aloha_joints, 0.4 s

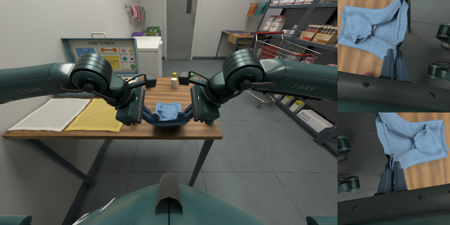R joints 100 45 -85 128 -92 69 -9, 392 -55 139, 28 41 -86, 95 0 31, 4. L joints 100 47 -86 129 -92 67 -9, 389 62 134, 28 -42 -86, -95 0 -31, 4. Torso joints 272. Base. Head 0 42. Camera 113 0 407, 74 0 -67, 0 -100 0
[1.737, 0.825, -1.499, 2.254, -1.610, 1.176, -0.156, 0.04, 1.739, 0.792, -1.484, 2.231, -1.603, 1.196, -0.151, 0.04, 0.272, 0.000, 0.000, 0.000, 0.002, 0.732]

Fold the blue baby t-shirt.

[1.790, 0.777, -1.456, 2.079, -1.339, 1.270, -0.265, 0.00, 1.773, 0.744, -1.421, 2.056, -1.350, 1.300, -0.257, 0.00, 0.273, 0.000, 0.000, 0.000, 0.002, 0.732]
